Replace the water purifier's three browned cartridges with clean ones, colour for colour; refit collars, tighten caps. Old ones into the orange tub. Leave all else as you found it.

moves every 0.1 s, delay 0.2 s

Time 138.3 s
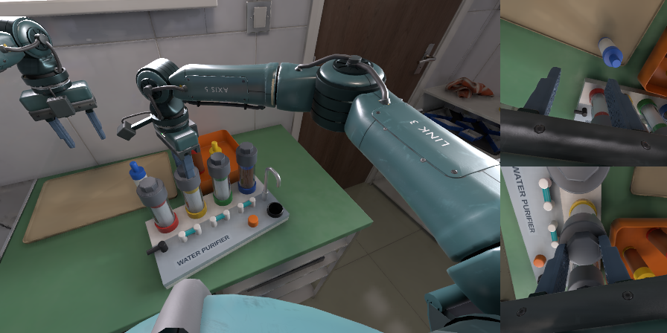C543 R462596344499600501441499581036e535538325 L404582357500600500585500553054e397530282

R500500501499531500509
R500500500499512500500
hold
R500500499499496499500
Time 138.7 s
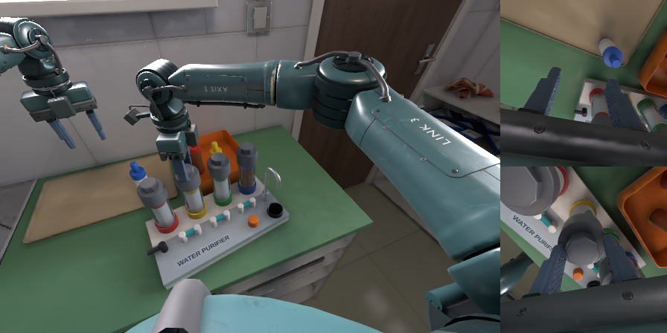C543 R462597345499600501495499600045e535537324 L404583357500600500585500553054e397530282

R500500500500477500500
R500500500500458500500
R500500500500449500500
R500501500500447500500
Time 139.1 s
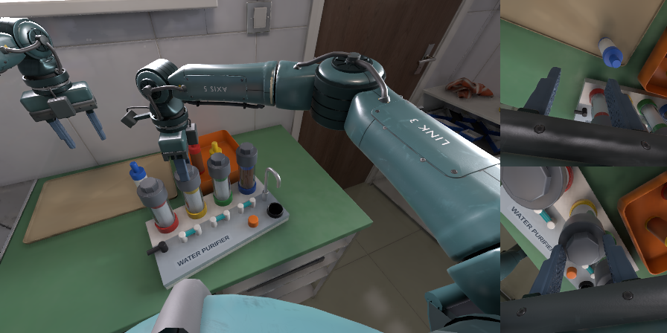C543 R462597344500600500473500596045e535537324 L404583357500600500585500553054e397530282

R500501500500447500500
R500500500500447500500
R500499500501447500500
R500500500501447501500
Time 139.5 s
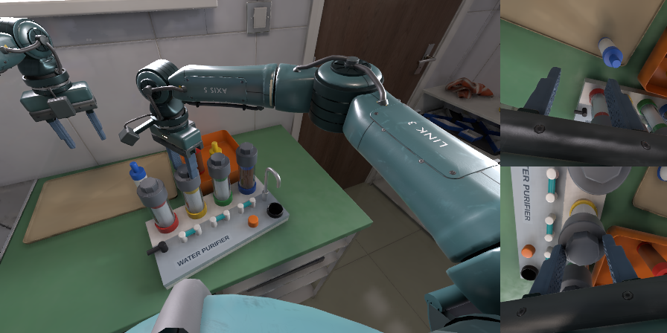C543 R462597344500600500413500550045e534538325 L404583357500600500585500553054e397530282

R500500500500447501500
R500500500500447500500
R500500500500447500500
R500500500500447500500
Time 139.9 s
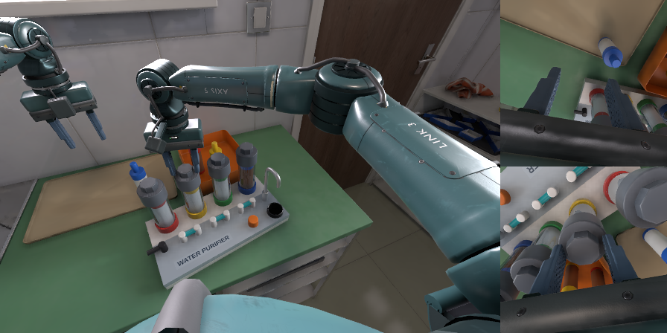C543 R462597344499600500404499473045e535539325 L404583357500600500585500553054e397530282

R500500500501447500500
R500500500501447500500
R500500500500447500500
R500500500500447500500
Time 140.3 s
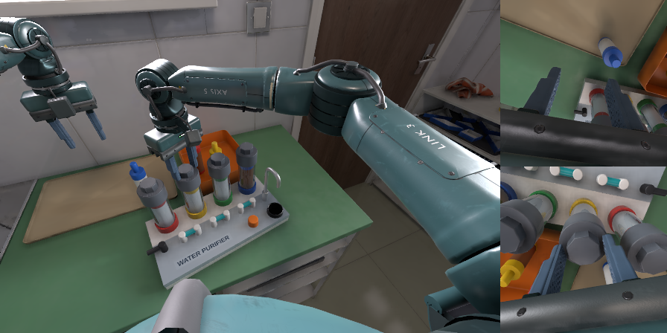C543 R462597344500600500451500413045e535540325 L404583357500600500585500553054e397530282

R500500500500447501500
R500500500500447500500
R500500500500447500500
R500500500500451500500
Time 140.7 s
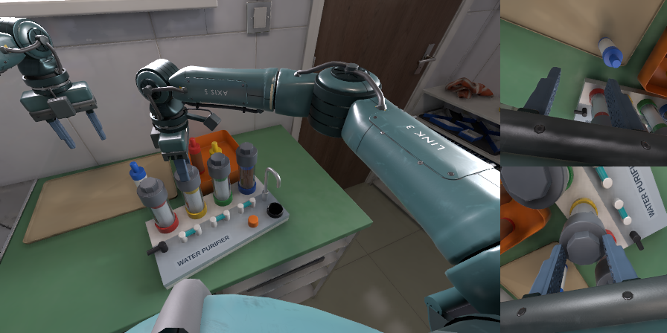C543 R462597344500600500528500404045e535541325 L404583357500600500585500553054e397530282

R501500500500469500500
hold
R500500500
hold
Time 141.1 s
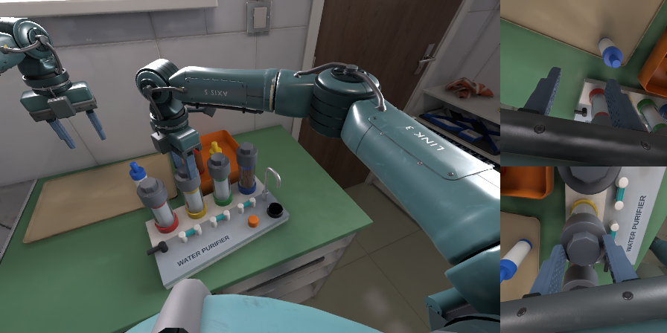C543 R462597344500600500575500434045e535541325 L404583357500600500585500553054e397530282

R500500500500500500460
R500500500500500500460
R500500500500500500460
R500500500500500500490
R500500500500504500490
